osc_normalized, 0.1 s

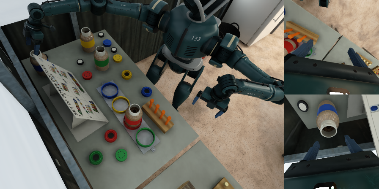R 579 -655 204, 41 -12 -90, 29 96 0, 80. L 369 278 242, 0 0 -100, 0 100 0, 110. Base. Camera 923 165 996, -49 -20 -85, -54 83 12

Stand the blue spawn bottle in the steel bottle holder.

[-0.009, -0.004, -0.025, 0.000, 0.000, 0.000, -0.45, 0.000, 0.000, 0.000, 0.000, 0.000, 0.000, -1.00, 0.000, 0.000, 0.000]
